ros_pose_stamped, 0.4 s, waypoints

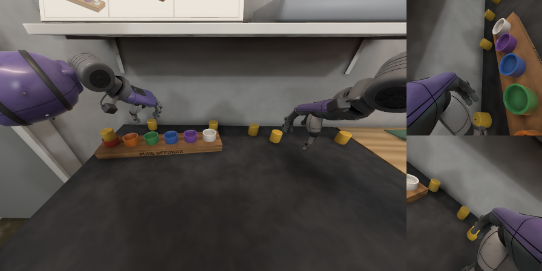R 552 -275 97, 8 0 -100, 99 8 8, 65, tips 15 6 124, 24 87 125, 6 86 125, -10 41 66. L 681 213 95, 38 28 -88, -60 80 0, 48, tips 15 -15 124, 23 -78 125, 7 -79 125, -10 -40 66. Base. Head 0 35. Camera 224 0 332, 82 0 -57, 0 -100 0
right_pose: {position: {x: 0.5524, y: -0.2749, z: 0.0967}, orientation: {x: 0.678, y: 0.734, z: 0.030, w: 0.030}}
right_gripper: {position: 0.0652}
right_thumb: {thumb_x: 0.0147, thumb_y: 0.0064, thumb_z: 0.1241}
right_index: {index_x: 0.0240, index_y: 0.0867, index_z: 0.1252}
right_middle: {middle_x: 0.0065, middle_y: 0.0865, middle_z: 0.1250}
right_ring: {ring_x: -0.0099, ring_y: 0.0405, ring_z: 0.0657}
left_pose: {position: {x: 0.6808, y: 0.2133, z: 0.0954}, orientation: {x: -0.309, y: 0.920, z: 0.077, w: 0.230}}
left_gripper: {position: 0.0484}
left_thumb: {thumb_x: 0.0152, thumb_y: -0.0152, thumb_z: 0.1240}
left_index: {index_x: 0.0234, index_y: -0.0782, index_z: 0.1251}
left_middle: {middle_x: 0.0065, middle_y: -0.0790, middle_z: 0.1250}
left_ring: {ring_x: -0.0099, ring_y: -0.0402, ring_z: 0.0664}
base: {forward: 0.0000, left: 0.0000, turn_left: 0.000}
head: {pan: 0.001, tilt: 0.612}

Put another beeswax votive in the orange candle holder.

right_pose: {position: {x: 0.5523, y: -0.2749, z: 0.0961}, orientation: {x: 0.678, y: 0.734, z: 0.029, w: 0.030}}
right_gripper: {position: 0.0650}
right_thumb: {thumb_x: 0.0145, thumb_y: 0.0066, thumb_z: 0.1241}
right_index: {index_x: 0.0239, index_y: 0.0860, index_z: 0.1253}
right_middle: {middle_x: 0.0060, middle_y: 0.0865, middle_z: 0.1250}
right_ring: {ring_x: -0.0099, ring_y: 0.0405, ring_z: 0.0658}
left_pose: {position: {x: 0.7453, y: 0.2259, z: 0.0755}, orientation: {x: -0.111, y: 0.964, z: 0.030, w: 0.239}}
left_gripper: {position: 0.0482}
left_thumb: {thumb_x: 0.0154, thumb_y: -0.0150, thumb_z: 0.1240}
left_index: {index_x: 0.0233, index_y: -0.0782, index_z: 0.1251}
left_middle: {middle_x: 0.0065, middle_y: -0.0787, middle_z: 0.1250}
left_ring: {ring_x: -0.0099, ring_y: -0.0402, ring_z: 0.0660}
base: {forward: 0.0000, left: -0.0001, turn_left: 0.000}
